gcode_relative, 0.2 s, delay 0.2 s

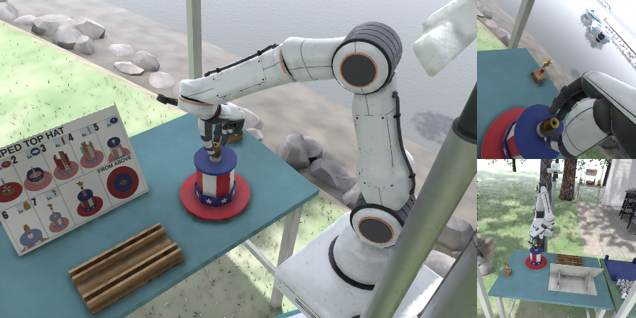R 579 43 1021, 0 0 -100, 38 -92 0, 33, tips 20 39 176, 33 93 177, 9 93 177, -14 57 84, -31 57 76. Base. Camera -168 661 1857, 53 -51 -68, -66 -75 4

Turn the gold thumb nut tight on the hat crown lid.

G91 G1 X0.0 Y0.0 Z0.0 A0.0 B0.0 C0.0 S49.5
M100 (ring) 0.1 -0.2 2.1
